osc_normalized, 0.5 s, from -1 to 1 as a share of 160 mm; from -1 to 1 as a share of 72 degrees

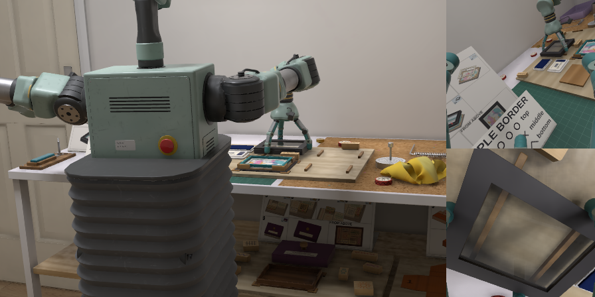R 659 -214 836, 0 0 -100, 12 99 0, 142, tips 0 -82 145, 74 40 145, -74 40 145. L 434 317 1028, 65 -75 -10, -74 -66 11, 142, tips 0 82 147, 71 -41 147, -71 -41 147. Base. Camera -1410 -550 1313, 94 25 -22, 25 -97 -5

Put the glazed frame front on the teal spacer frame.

[-0.478, 0.059, 0.112, 0.000, 0.000, 0.000, -0.91, 0.000, 0.000, 0.000, -0.006, 0.010, 0.003, 0.001, 0.007, 0.000, -0.003, -0.001, 0.002, 0.000, 0.000, 0.000, -1.00, 0.000, 0.000, 0.000, 0.000, 0.000, 0.000, 0.000, 0.000, 0.000, 0.000, 0.000, 0.000]
